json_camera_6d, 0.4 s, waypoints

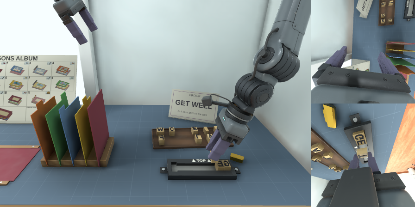R 167 140 590, -37 83 41, -6 42 -91, 29. L -235 -243 702, 39 70 60, -11 68 -73, 94. Base. Camera 442, 0 -91 -41
{"right": {"position": [0.167, 0.140, 0.590], "rotation": [0.926, 0.361, 0.108, -0.058, 0.418, -0.906], "gripper": 0.029}, "left": {"position": [-0.235, -0.243, 0.702], "rotation": [0.915, -0.220, -0.338, -0.107, 0.676, -0.729], "gripper": 0.094}, "base": [0.000, 0.000, 0.000]}

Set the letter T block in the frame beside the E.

{"right": {"position": [0.166, 0.150, 0.591], "rotation": [0.928, 0.338, 0.157, 0.001, 0.419, -0.908], "gripper": 0.020}, "left": {"position": [-0.235, -0.243, 0.701], "rotation": [0.915, -0.220, -0.338, -0.107, 0.676, -0.729], "gripper": 0.094}, "base": [0.000, 0.000, 0.000]}
